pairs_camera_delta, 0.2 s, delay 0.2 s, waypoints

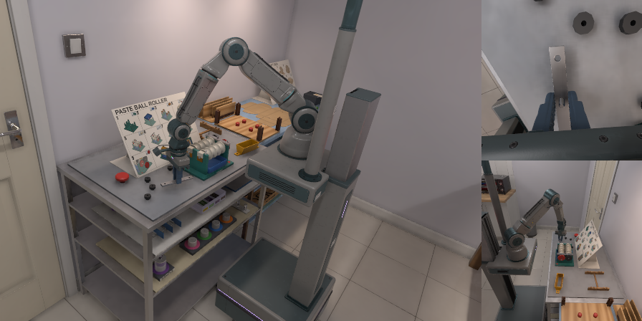R -261 77 1358, -12 87 48, -59 -45 67, 17. Base. Camera 804, 12 -87 -48

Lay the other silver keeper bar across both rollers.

position x=+3 y=-16 z=-6 rotation rx=-0.7 ry=+5.0 rz=+2.7 grip=-17 | base forward=+0 left=+0 turn_left=+0.0
